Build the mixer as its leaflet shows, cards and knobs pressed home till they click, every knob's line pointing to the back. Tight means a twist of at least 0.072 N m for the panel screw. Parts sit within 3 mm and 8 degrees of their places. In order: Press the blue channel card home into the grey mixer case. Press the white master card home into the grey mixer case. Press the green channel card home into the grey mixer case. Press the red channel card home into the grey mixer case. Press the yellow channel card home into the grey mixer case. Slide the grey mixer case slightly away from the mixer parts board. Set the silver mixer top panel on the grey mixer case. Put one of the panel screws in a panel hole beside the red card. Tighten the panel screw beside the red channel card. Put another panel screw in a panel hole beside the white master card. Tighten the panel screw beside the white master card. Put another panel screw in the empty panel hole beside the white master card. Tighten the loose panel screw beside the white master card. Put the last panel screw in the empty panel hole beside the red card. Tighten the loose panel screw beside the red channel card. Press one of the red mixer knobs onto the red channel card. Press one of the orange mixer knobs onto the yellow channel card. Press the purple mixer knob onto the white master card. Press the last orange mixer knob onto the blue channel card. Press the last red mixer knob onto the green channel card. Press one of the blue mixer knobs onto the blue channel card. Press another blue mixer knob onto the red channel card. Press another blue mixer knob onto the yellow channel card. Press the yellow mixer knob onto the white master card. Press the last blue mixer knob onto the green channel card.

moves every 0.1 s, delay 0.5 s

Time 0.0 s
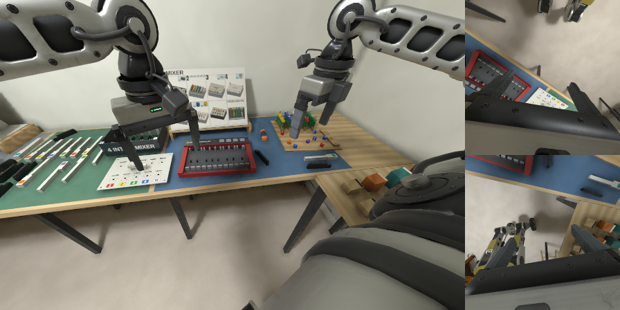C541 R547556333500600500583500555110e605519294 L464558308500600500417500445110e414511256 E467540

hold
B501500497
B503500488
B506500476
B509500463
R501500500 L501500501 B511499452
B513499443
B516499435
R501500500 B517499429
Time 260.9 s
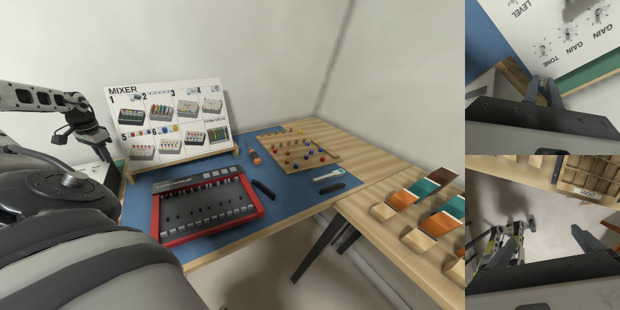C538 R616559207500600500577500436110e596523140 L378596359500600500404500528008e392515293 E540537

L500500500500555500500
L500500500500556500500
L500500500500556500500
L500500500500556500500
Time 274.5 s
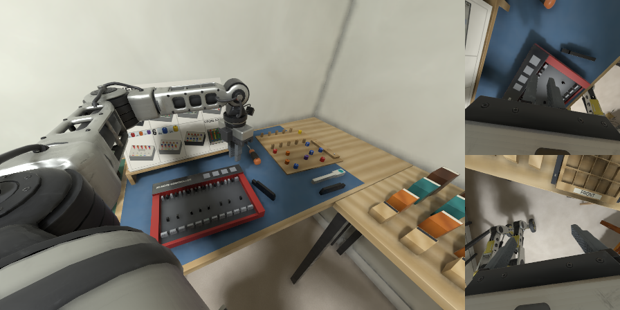C538 R616559207500600500577500436110e596523140 L499587351500600500565500424020e430536331 E540537

R501500499 B560497430
R501500499 L500500500500501500500 B558496432
L500500500 B553496438
L500499500500500500500 B544497448
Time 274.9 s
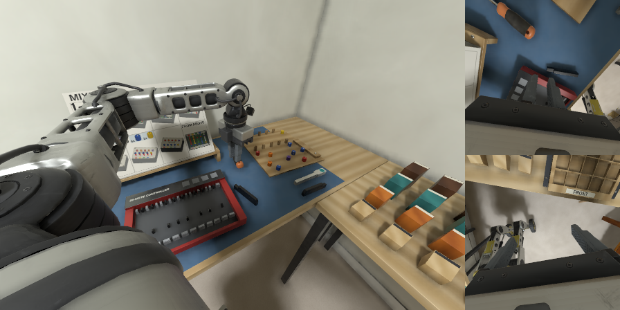C538 R616559207500600500577500436110e596523140 L499587351500600500565500424020e430536331 E540537

B532499462
L498499499 B518500478
R498499500
L497499499
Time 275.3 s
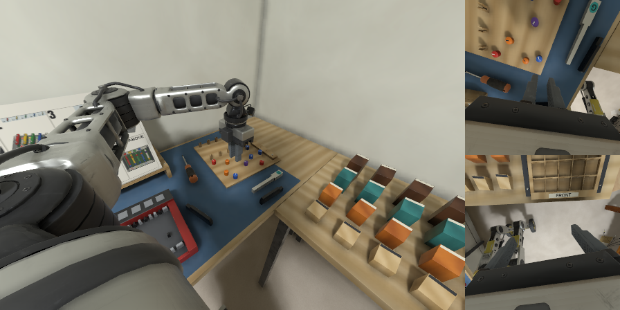C538 R616559206500600500577500436110e595522140 L499587351500600500565500424020e426536327 E540537

hold
hold
R501501501
hold
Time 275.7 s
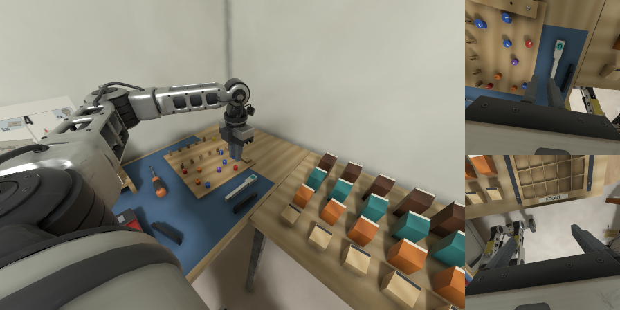C538 R616559206500600500577500436110e595522139 L499587351500600500565500424020e430536330 E540537

R500500500
hold
hold
L506500512
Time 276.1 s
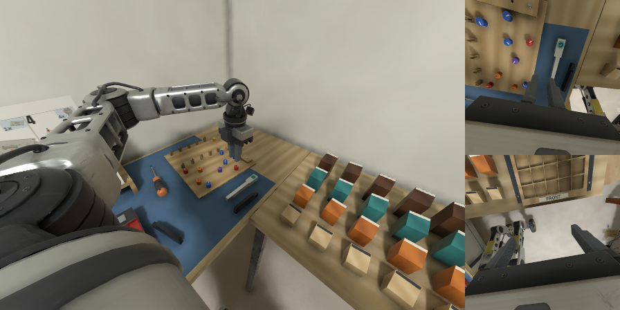C538 R616559207500600500577500436110e596523140 L499587351500600500565500424020e430536331 E540537

L512500527
L520500544
L524500554
L525502555
L523505550
L516514536501499500500
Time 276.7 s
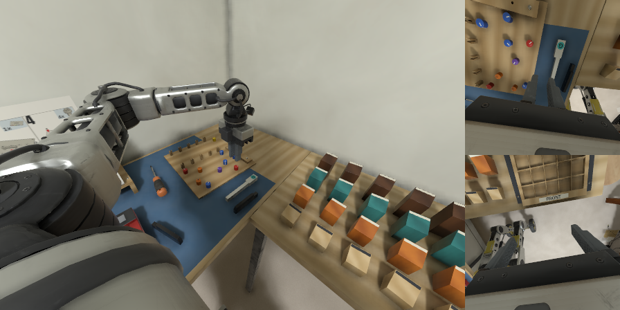C538 R616559207500600500577500436110e596523140 L500587353500600500565500424020e431536331 E540537

L509525520
L503532508
L501534502
L500531501
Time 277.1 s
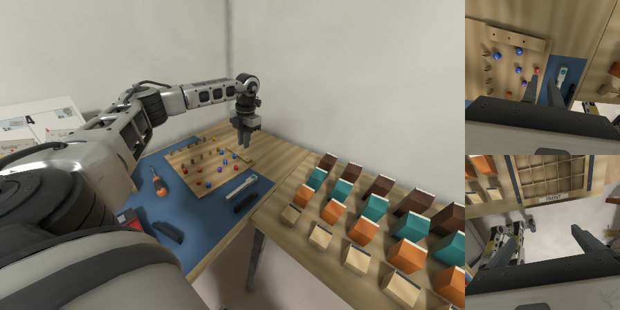C538 R616559207500600500577500436110e596523140 L509587373500600499565499424020e448536335 E540537

L500527500
L500516500
L500506500
hold
